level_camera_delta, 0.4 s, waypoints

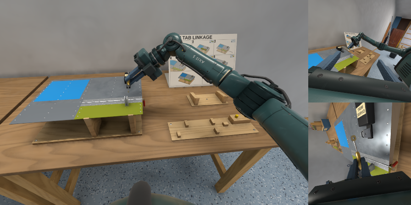R -97 262 452, -79 61 -10, 60 79 12, 11. L -320 132 156, 76 7 64, 64 -1 -76, 110. Base. Head -5 40. Camera 447, 0 64 77, 100 0 0

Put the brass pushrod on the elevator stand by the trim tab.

R490516503496504504489 L500500500 B500500500
